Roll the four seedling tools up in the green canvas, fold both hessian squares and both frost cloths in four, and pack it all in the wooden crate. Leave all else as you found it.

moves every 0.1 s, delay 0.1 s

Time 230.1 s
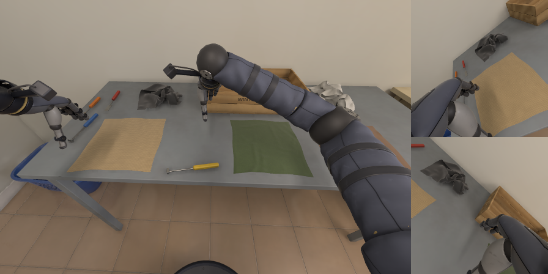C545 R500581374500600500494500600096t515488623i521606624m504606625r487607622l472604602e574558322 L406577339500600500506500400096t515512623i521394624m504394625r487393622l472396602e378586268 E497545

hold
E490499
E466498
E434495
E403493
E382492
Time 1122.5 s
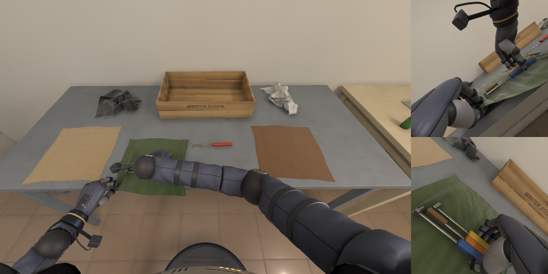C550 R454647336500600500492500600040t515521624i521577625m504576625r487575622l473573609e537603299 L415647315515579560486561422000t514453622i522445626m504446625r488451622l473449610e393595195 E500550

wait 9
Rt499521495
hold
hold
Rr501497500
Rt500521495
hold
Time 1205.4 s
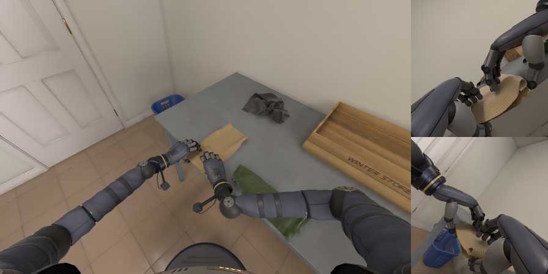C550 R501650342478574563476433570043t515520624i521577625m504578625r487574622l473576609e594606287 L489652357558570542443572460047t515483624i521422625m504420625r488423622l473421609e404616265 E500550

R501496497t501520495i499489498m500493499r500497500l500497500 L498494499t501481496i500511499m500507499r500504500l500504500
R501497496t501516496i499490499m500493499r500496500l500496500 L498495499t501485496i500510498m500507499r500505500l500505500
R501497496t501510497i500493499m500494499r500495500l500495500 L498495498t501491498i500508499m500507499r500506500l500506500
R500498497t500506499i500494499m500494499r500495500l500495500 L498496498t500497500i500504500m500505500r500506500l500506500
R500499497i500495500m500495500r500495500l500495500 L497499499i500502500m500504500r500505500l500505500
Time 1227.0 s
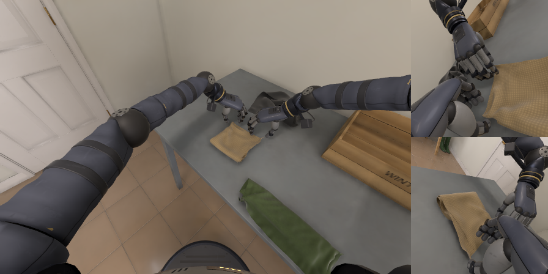C550 R557624363495600501403495525046t515516624i521578625m504578626r487578622l473581609e612534300 L532623382511599507401511501036t515478624i521428625m504428625r487428622l472426609e457569319 E500550

R500509500e503511500 L500510499
R499505500e502508500 L500506499
R499503499t500501500i500499500m500499500r500499500l500499500e502507500 Lt500499500r500501500l500501500
R499502499t500503500r500494500l500493500e502504499 L500501500t500497500i500501500
R499502500t501509499i500496499m500497499l500494500e501504500 Lt501491498i500504499m500502499r500503500l500503500
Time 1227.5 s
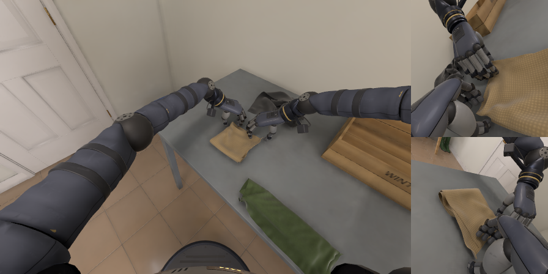C550 R557628363495600501403495525046t514516624i521577625m504577626r487578622l473580609e613539300 L532627382511599507401511501035t515478624i521428625m504428625r487428622l472426609e458571319 E500550

R498502500t502514498i500494499m500496499l500496500e501505500 Lt501487497i499507499m500503499
R497502500t502517497i499492499m500495499r500497500l500498500e501505500 L500501500t501485496i499508498m500505499r500503500l501504500
R496501500m500496499r500497500l500497500e501505500 Lt500492498i500504499m500503500r500504500l501504500
R497500500t500509498i500493499m500495499r500496500l500496500e501505500 Lt499507503i501499501m500501501r500502500l500502500
R498500500t500506499i500494499m500495500r500496500l500495500e501505500 Lt499511503i500496502r500503500l500503500
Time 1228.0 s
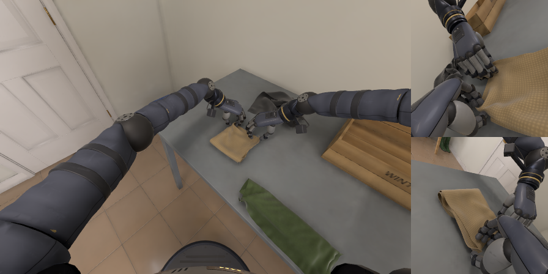C550 R556628363495600501403495525021t516534621i520569624m504571624r487570622l473572609e614541300 L532628382511599507401511501013t516463621i521437624m504432624r487433622l473431609e458571318 E500550

R498500500t500505499r500496500e501504500 Lt500502501i500500501r500503500l500503500
R497500500t500504500i500496500m500496500r500496500l500496500e501505500 Lt501490498i500505499m500503500r500503500l500504500
R497500501t500504500i500497500r500497500l500497500e501503499 Lt501484496i500508498m500504499r500502500l500502500
R498500501t500504500i500496500m500496500r500497500l500497500e499501501 Lt501491498i500505499m500504499r500502500l500502500
R498500501t500504499i500496500m500496500r500496500l500497500e499501501 Lt499506503i500501502m500504501r500502500
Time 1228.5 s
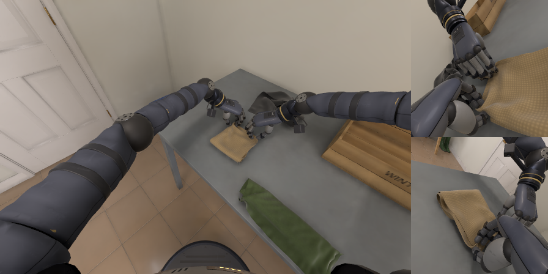C550 R554628364495600501403494525008t517540621i521562623m504565624r487564622l473566609e614542300 L532628382511599507401511501006t516459621i521440624m504435625r488437622l472435609e458571318 E500550

R497500500t500504499i500496500m500496500r500496500l500496500e499500501 L500500499i500500502m500503501r500503500l500502500
R497500500t500505498i500496499m501496499r500496500l500496500e499500501 Lt499505503i500501501m500504501l500503500
R497501500t500504499i500496499l500497500e499501501 Lt500499500i500502500m500501500r500506500l500506500
R498500501t500504499m500498500r500498500l500498500 Lt501491497i500506498m500503499r500506500l500506500
R498500501m500498500l500498500 Lt502484495i500510497m500505498r500506500l500505500
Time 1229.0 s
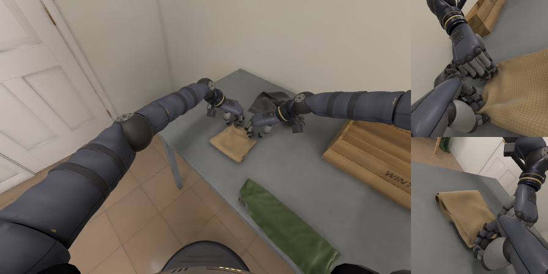C550 R553628364495600501403494525000t516543620i521558623m505560623r487559622l473561609e614543301 L532627381511599507401511501009t515464624i521441626m504439626r487443622l472441609e457571319 E500550

R497500500t501504499i500496499m500498500r500498500 Lt501485494i499509497r500503500
R497500500t501505499m500498500l500498500
R497500500i500496499r500498500
Rt501505498i500495499m500498500l500498500 Li500508497
Rt501506498r500498500 Lt502488496
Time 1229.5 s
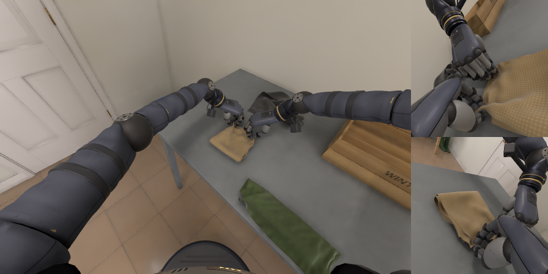C550 R552628364495600501403494525000t516545621i521557624m504557624r487556622l473558609e613542301 L532627381511599507401511501001t515459623i520444625m504442625r487447622l472444609e457571319 E500550

Ri499494499m500498500 Ll500501500
Ri499494498r500498500l500499500 Lm500503499
Rt501507498m500498500l500498500 Lt501487495i499509497r500501500
Ri500494498r500498500
Ri500493498
Rt502507497m500498499l500499500
Rm500497499r500499500l500499500
R499496499t502508497i499493497l500499500 L499495499
R497487498e504497496 L497487497
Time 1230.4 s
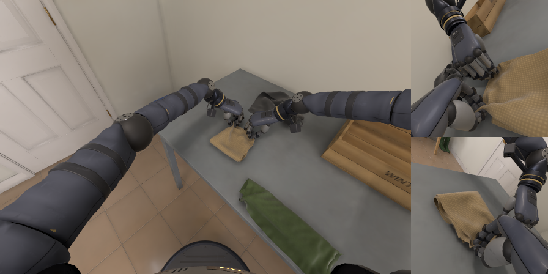C550 R552628364495600501403494525000t515546621i521556625m504554624r487552622l473555609e613542301 L532627381511599507401511501001t515459623i521444625m504442625r487448622l472445609e456571319 E500550

R495481497l500499500e505493494 L496482496
R495479496r500499500e504491495 L496481496l500501500
R497485497 L497486497
R499494499 L499494499
hold
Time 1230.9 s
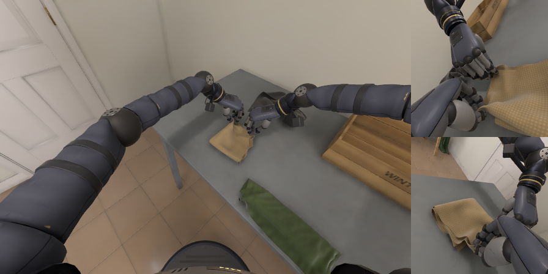C550 R550619363495600502403494525000t515547621i521556625m504554624r487551622l473554609e615539299 L531620380511599507401511501001t515459623i521444625m504443625r487448622l472446609e450568320 E500550

R500500500
hold
hold
hold
Re501505500
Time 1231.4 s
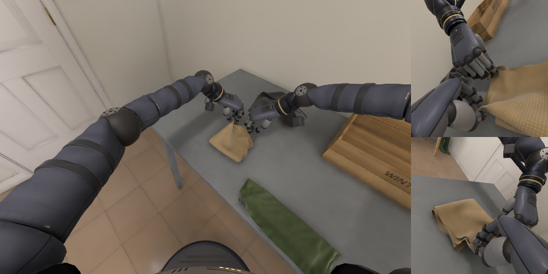C550 R550619362495600501403494525000t515547621i521556625m504554624r487551622l473554609e615539299 L530619380511599507401511501001t515459623i521444625m504443624r487448622l472446609e450568320 E500550

Re505513497
Re508519494
Re507521495
Re506522496
Re505522495 Le500498500
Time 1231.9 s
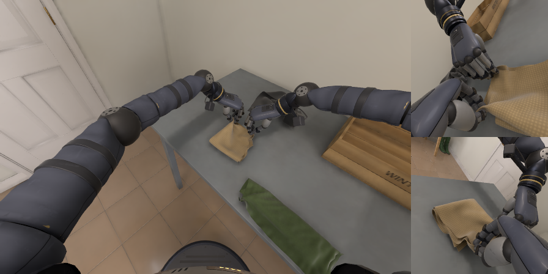C550 R550619362495600501403494525000t515547621i521556625m504554624r487551622l473554609e618548296 L530619380511599507401511501001t515459623i521444625m504443624r487448622l472446609e450568320 E500550

Re503523496
Re503522495
R500500500e502522495
Re500523496
Re499522496
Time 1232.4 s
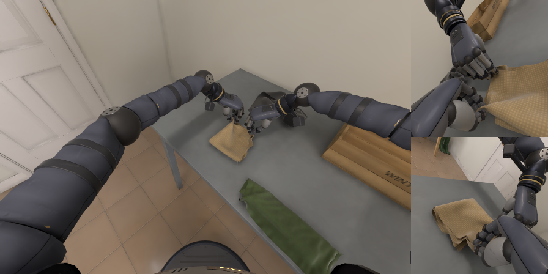C550 R550619362494600501403494525000t515547621i521556625m504554624r487551622l473554609e619561294 L530619380511599507401511501001t515459623i521444625m504443624r487448622l472446609e450567320 E500550

Re498523496
Re496525497
Re495524497
Re494523497
Re493523497
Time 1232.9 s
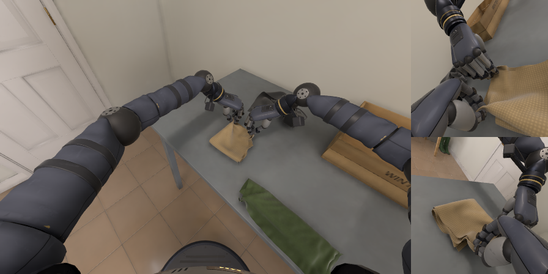C550 R550619362494600501403494525000t515547621i521556625m504554624r487551622l473554609e618572292 L530619380511599507401511501001t515459623i521444625m504443624r487448622l472446609e450568320 E500550

Re491524498
Re489525498
R500500500500500499500e487525498
Re485525498
Re482526499
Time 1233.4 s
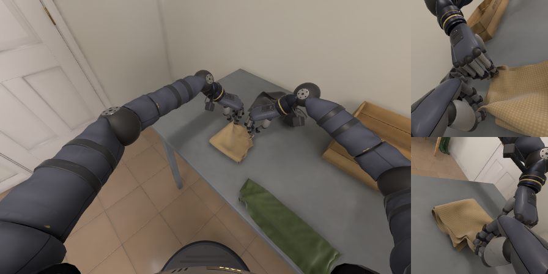C550 R550619362495600501403495525000t515547621i521556625m504554624r487551622l473553609e613585290 L530619380511599507401511501001t515459623i521444625m504443624r487448622l472446609e450567320 E500550

Re480525499
Re479524500
Re477523500
R497495498500501500500e483516499 L497495498
R494489495500502501500e494506498 L494488495500499500500
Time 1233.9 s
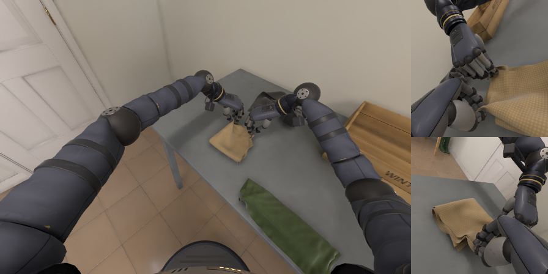C550 R549619362494600501404494526000t515547621i521556625m504554624r487551622l473553609e600600289 L530619379511599507401511501001t515459623i521444625m504443624r487448622l472446609e449567320 E500550

R491482490501504501500 L491482491500498500500
R487478487501506502500 L488478488500497500500
R485478485501506502500 L486478486500497500500
R484479485501506502500 L484479486500497500500
R483481484500506503500 L483481485499497500500t502487495
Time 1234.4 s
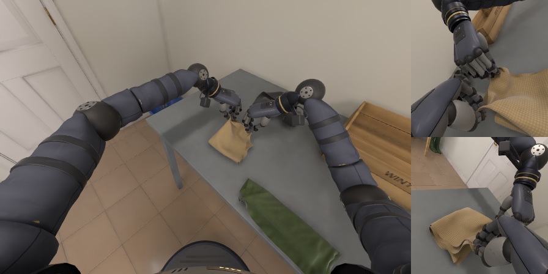C550 R543609356492600504407491534000t515548621i521556624m504554624r487551622l473553609e601601287 L524609374510599508401511496000t515459623i521444625m504443624r487448622l472446609e434562320 E500550

R482483483500506503500 L483483483499497500500
R481485481501506502500 L482485482500497500500
R479486479501505502500 L480486481500497500500e471488494
R478488479501505502500e491508499 L479488481499497500500
R479491480501505502500e486512498 L480490481499498500500m500503499
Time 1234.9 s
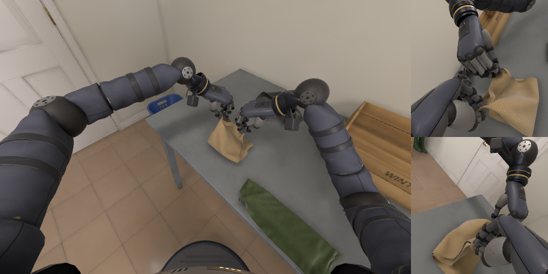C550 R534600347488599506411487544000t515548621i521556624m504554624r487551622l473553609e600603286 L515600365510599509401511491000t515459623i521444625m504443624r487448622l472446609e420558318 E500550

R480495481500505502500e487512497 L481494481499498500500
R481498482500504502500e479516496 L482499482
R483501484501503501500e470522494 L483502485500499500500
R486503486500503501500e467522493 L485503487500498500500
R489503489e474516493 L489503489
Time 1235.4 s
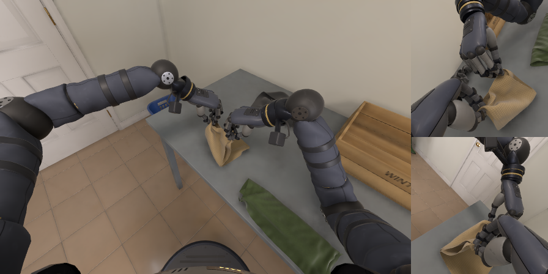C550 R523598337485599509416483551000t515548621i521556624m504554624r487551622l473553609e589612284 L505598355510599509401511487000t515459623i521444625m504443624r487448622l472446609e406555312 E500550

R492503493500501500500e483510495 L493502492
R496502496501501500500i500494498e491505497 L496502496
Rt500490504i500503502m500502502r500498500l500499500
R500501501499500500500t500495504i500498501m500498502r500496500l500495500 L500500501
Ri500496500m500497501r500500499l500499500
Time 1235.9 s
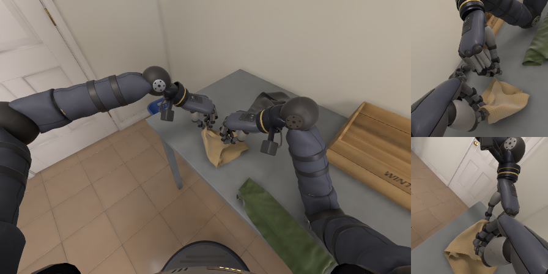C550 R520599334486598511417482553000t515546622i521556625m504554624r487551622l473553609e582616282 L501600352510599509402511486000t515459623i521444625m504443624r487448622l472446609e402556310 E500550

Ri500494500m500496500l500501500
Rt501507498i500496499m500498499r500502500
Rt501513495i499493497m500496498
R500501502500500500500t501513495i499493497
Rt501507497i499495498m500498499
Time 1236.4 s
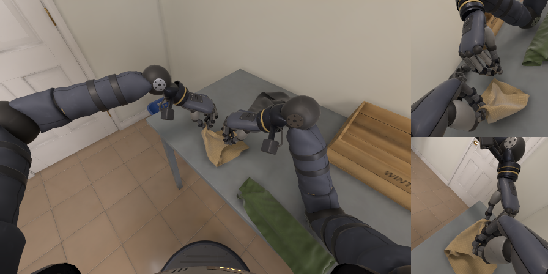C550 R521598335486598510417482553000t515544624i521553626m504551625r487551622l473553609e582616283 L501599352510599509402511486000t515459623i521444625m504443624r487448622l472446609e402556310 E500550

Rt501503499i500497499m500499500
hold
hold
hold
hold
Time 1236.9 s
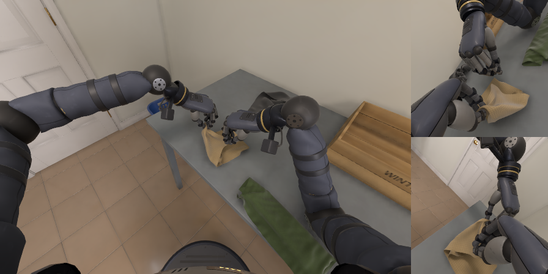C550 R521598335486598511417483554000t515543624i521553626m504551625r487551622l473553609e583616283 L501599352510599509402511486000t515459623i521444625m504443624r487448622l472446609e402555310 E500550

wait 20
R500500501
R500497501
R500494501t500504498e500493500 Le500497500
R500490500e501488498 L500501501e500494499
R500487499e501486498 Le500492499
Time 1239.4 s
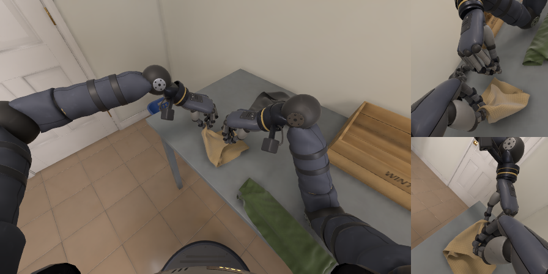C550 R520598334486598510417482553000t514543624i521553626m504551625r487551622l473553609e582615282 L501601352510599508402511486000t515459623i521444625m504443624r487448622l472446609e402556309 E500550

R501485499t501504499e500484498 Le501492499
R501483500e500482499 L501501500e501491499
R500482500e500481499 Le501490499
R500481500e500481500 Le501490499
R499481500e500481500 L499500500e500490498
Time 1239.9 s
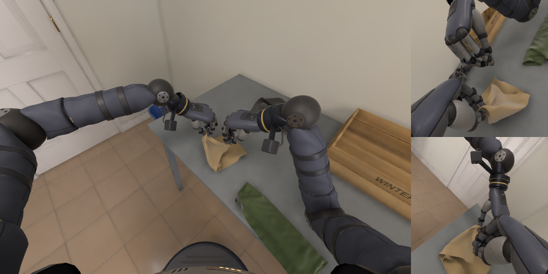C550 R521598334486598510417482553000t515543624i521553626m504551625r487551622l473553609e582615282 L501611352510599509402511486000t515459623i521444625m504443624r487448622l472446609e403560309 E500550

R499482500e500482500 Le500491498
R500484500e500483499 Le501491499
R500486500e500486499 Le501492499
R500489500e500489500 Le500494499
R500492499e500492500 L500499499e500496499
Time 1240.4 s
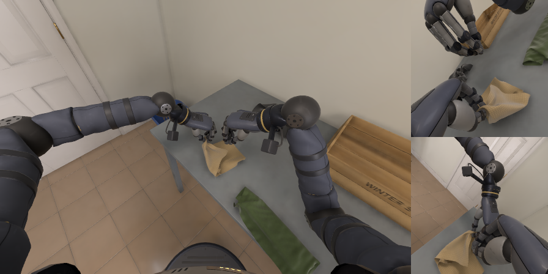C550 R520598335486598510417482553000t515543624i521553626m504551625r487551622l473553609e582616282 L501620352510599509402511486000t515459623i521444625m504443624r487448622l472446609e403565309 E500550

hold
R500499500
hold
R500499500
L500500500
hold
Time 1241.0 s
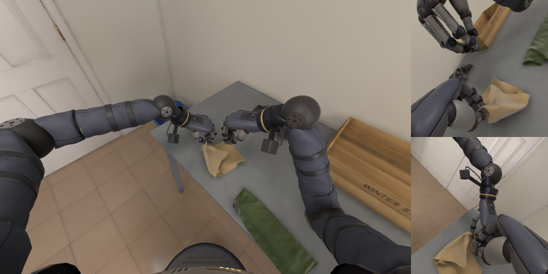C550 R520598334486598510417482553000t515543624i521553626m504551625r487551622l473553609e582616282 L501621352510599509402511486000t515459623i521444625m504443624r487448622l472446609e403566309 E500550

hold
L500500501
L500500502 B498500500
L500500504 B495500500
L500499506 B493500500
L500499507 B492500500
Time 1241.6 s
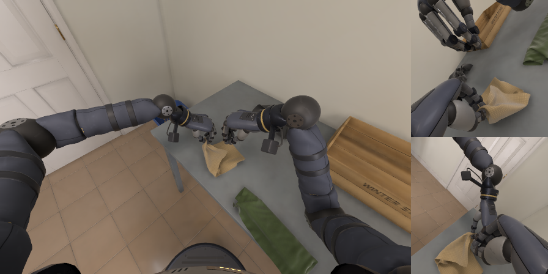C550 R520598334486598510417483553000t515543624i521553626m504551625r487551622l473553609e582616282 L501621353510599508402511486000t515459623i521444625m504443624r487448622l472446609e404566309 E500550

L500499509 B491500500
L500500511 B489500500
Ri500498499 L500500513 B487500500
L500500513 B486500500
L500499514 B485500500
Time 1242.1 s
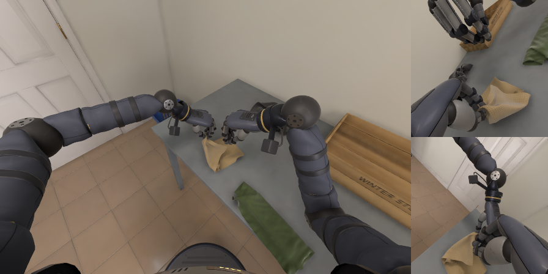C550 R520598334486598510417482553000t515543624i522553626m504551625r487551622l473553609e582616282 L501621360510599508402511486000t515459623i521444625m504443624r487448622l472446609e407568311 E500550

L500499515 B485500500
L500499516 B485500500
L500500516 B485500501
L500500515 B485500501
L500500514 B485500500
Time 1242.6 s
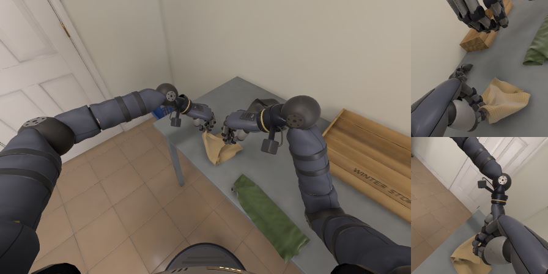C550 R520598334486598510417482553000t515543624i522553626m504551625r487551622l473553609e582616282 L501621369510599508402511486000t515459623i521444625m504443624r487448622l472446609e412569313 E500550

L500500512e508497504 B486500500
L500499512 B488500500
L500499511 B489500500
Ri499497499 L500501509 B491500500
L500500507 B493500500
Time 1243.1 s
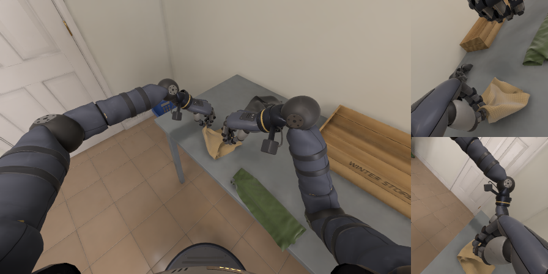C550 R520598334486598510417482553000t515543624i521553626m504551625r487551622l473553609e582616282 L501621375510599508402511486000t515459623i521444625m504443624r487448622l472446609e417569315 E500550

L500500506 B494500500
Ri500497499 L500500504
hold
hold
hold
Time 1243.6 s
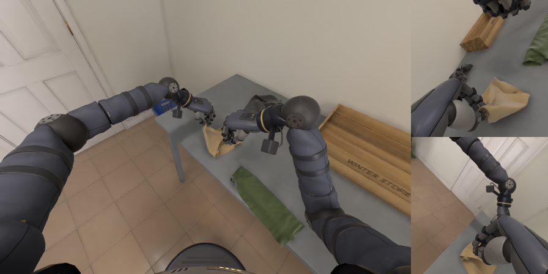C550 R520598334486598510417482553000t515543624i521553626m504551625r487551622l473553609e582616282 L501621377510599508402511486000t515459623i521444625m504443624r487448622l472446609e418569315 E500550

hold
hold
hold
hold
hold
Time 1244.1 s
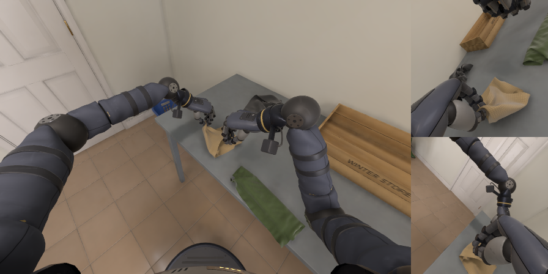C550 R520598334486598510417482553000t515543624i521553626m504551625r487551622l473553609e582616282 L501621377510599509402511486000t515459623i521444625m504443624r487448622l472446609e418569315 E500550

hold
hold
hold
R498499499501498501500
R494499498502495502500e503500499
R490498496504491503500e507499498
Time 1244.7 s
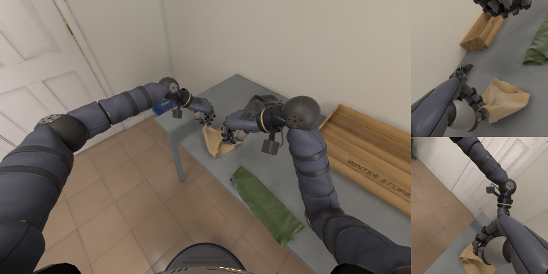C550 R519598334484598511416480550000t515543624i521553626m504551625r487551622l473553609e583616282 L501621377510599509402511486000t515459623i521444625m504443624r487448622l472446609e418569315 E500550

R487496494506488505500e509499497
R485495491507485508500e510499495
R482493489508483510500e512499494
R480491487509482512500e514497493
R479488485510482515500e516497492
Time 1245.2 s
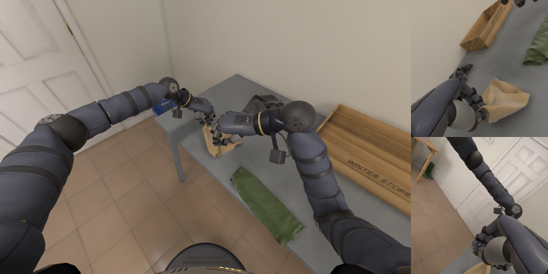C550 R510595330468593517410464524000t515543624i521553626m504551625r487551622l473553609e587615280 L501621377510599509402511486000t515459623i521444625m504443624r487448622l472446609e418569315 E500550

R480485483510483518500t501505499i499496499e516497491
R482481483509485520500e518496491
R485478486508488523500e520494490
R489476490506493525500t501503498i500497499e520494489
R495475496504498525500e520493489
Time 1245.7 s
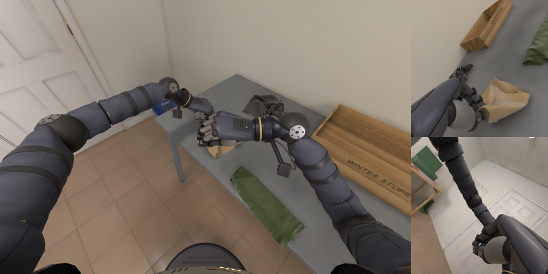C550 R499582321428567519431428490000t515543624i521553626m504551625r487551622l473553609e599612275 L501621377510599509402511486000t515459623i521444625m504443624r487448622l472446609e418569315 E500550

R500476504503503525500e520492488
R505480513500508523500t500504499e520491488
R511486522497514520500e519490488
R517494529495519516500e519490488
R522505535492523511500t501504499e518490488
